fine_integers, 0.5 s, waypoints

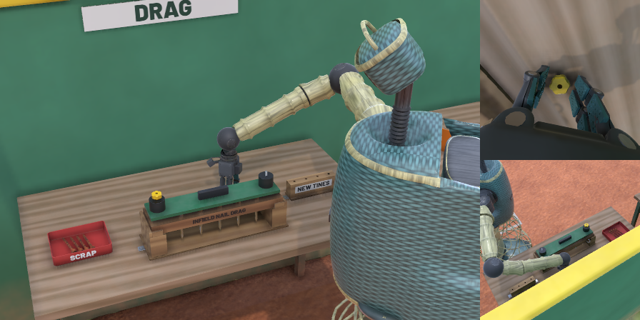R 659 -480 788, -1 1 -100, -10 -100 -1, 50. Camera 27 1431 2116, 25 -82 -51, -96 -29 0
65940,-47953,78843,-31289,1505,144,4981

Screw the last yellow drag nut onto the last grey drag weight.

65961,-48006,78292,-31294,1500,124,4980
